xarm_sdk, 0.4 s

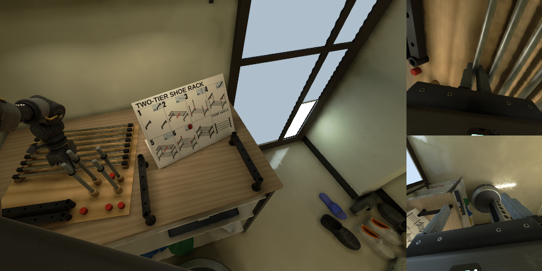R 382 -419 394, 0 0 -100, -84 -54 0, 110. L 382 640 29, -28 -11 -95, 89 35 -30, 10. Head 13 49. Camera 126 17 704, 64 14 -76, 22 -98 0
right.set_servo_cartesian([382.5, -419.4, 394.1, -179.9, 0.0, -57.4])
right.set_gripper_position(850)
left.set_servo_cartesian([382.1, 640.5, 29.4, -162.7, 0.2, 111.3])
left.set_gripper_position(81)
head.move(12.7, 49.4)

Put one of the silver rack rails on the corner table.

right.set_servo_cartesian([382.5, -419.3, 394.1, -179.9, 0.0, -57.4])
left.set_servo_cartesian([385.9, 633.8, 55.5, -162.7, 0.2, 111.3])
left.set_gripper_position(3)
